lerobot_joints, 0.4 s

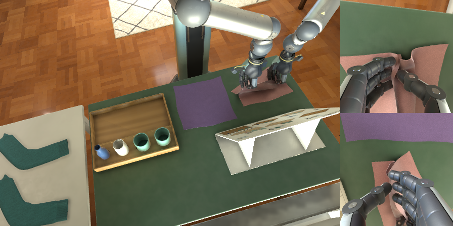R joints 81 -7 -114 79 -66 -5 -4, 440 86 92, 0 -1 -100, -100 -1 0, 0, tips 0 -17 144, 23 -3 145, 0 1 147, -23 -2 145. L joints 75 46 -121 102 -49 -20 -37, 421 262 19, 4 0 -100, 100 0 4, 9, tips 0 10 143, 23 -10 145, 0 -16 147, -23 -10 146. Torso joints 833. Base. Camera 965 -344 933, -50 5 -87, 26 96 -9
{"right_j1.pos": 80.8, "right_j2.pos": -6.8, "right_j3.pos": -114.0, "right_j4.pos": 78.5, "right_j5.pos": -66.4, "right_j6.pos": -4.7, "right_j7.pos": -4.4, "right_grip.pos": 0, "right_thumb_x.pos": 0.0, "right_thumb_y.pos": -16.9, "right_thumb_z.pos": 143.8, "right_index_x.pos": 23.0, "right_index_y.pos": -3.3, "right_index_z.pos": 144.6, "right_middle_x.pos": 0.0, "right_middle_y.pos": 0.8, "right_middle_z.pos": 146.9, "right_ring_x.pos": -23.0, "right_ring_y.pos": -1.8, "right_ring_z.pos": 145.2, "left_j1.pos": 75.1, "left_j2.pos": 46.0, "left_j3.pos": -120.9, "left_j4.pos": 102.4, "left_j5.pos": -49.2, "left_j6.pos": -20.1, "left_j7.pos": -37.5, "left_grip.pos": 7, "left_thumb_x.pos": 0.0, "left_thumb_y.pos": 10.0, "left_thumb_z.pos": 143.0, "left_index_x.pos": 23.0, "left_index_y.pos": -10.2, "left_index_z.pos": 145.1, "left_middle_x.pos": 0.0, "left_middle_y.pos": -16.4, "left_middle_z.pos": 146.9, "left_ring_x.pos": -23.0, "left_ring_y.pos": -9.6, "left_ring_z.pos": 145.5, "t1.pos": 833.3, "forward.pos": 0.0, "left.pos": 0.0, "turn_left.pos": 0.0}

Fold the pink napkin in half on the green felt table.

{"right_j1.pos": 80.9, "right_j2.pos": -6.8, "right_j3.pos": -114.0, "right_j4.pos": 78.6, "right_j5.pos": -66.5, "right_j6.pos": -4.6, "right_j7.pos": -4.4, "right_grip.pos": 0, "right_thumb_x.pos": 0.0, "right_thumb_y.pos": -13.2, "right_thumb_z.pos": 142.5, "right_index_x.pos": 23.0, "right_index_y.pos": -3.2, "right_index_z.pos": 144.8, "right_middle_x.pos": 0.0, "right_middle_y.pos": -4.0, "right_middle_z.pos": 145.0, "right_ring_x.pos": -23.0, "right_ring_y.pos": -1.1, "right_ring_z.pos": 145.2, "left_j1.pos": 76.1, "left_j2.pos": 45.5, "left_j3.pos": -122.3, "left_j4.pos": 102.2, "left_j5.pos": -48.4, "left_j6.pos": -19.7, "left_j7.pos": -37.0, "left_grip.pos": 0, "left_thumb_x.pos": 0.0, "left_thumb_y.pos": 8.0, "left_thumb_z.pos": 142.1, "left_index_x.pos": 23.0, "left_index_y.pos": -10.1, "left_index_z.pos": 145.7, "left_middle_x.pos": 0.0, "left_middle_y.pos": -10.0, "left_middle_z.pos": 145.4, "left_ring_x.pos": -23.0, "left_ring_y.pos": -8.6, "left_ring_z.pos": 145.5, "t1.pos": 832.1, "forward.pos": 0.2, "left.pos": 0.0, "turn_left.pos": 0.0}
